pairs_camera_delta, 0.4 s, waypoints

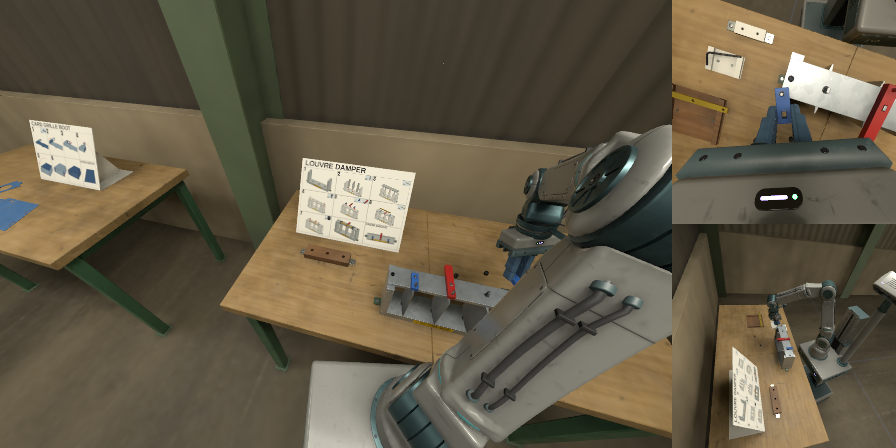R 440 123 554, 4 88 47, -99 9 -9, 17. Base. Camera 679, 0 -72 -69

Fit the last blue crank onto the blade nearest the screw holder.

position x=-62 y=+24 z=-22 rotation rx=+0.1 ry=+15.1 rz=+15.3 grip=-17
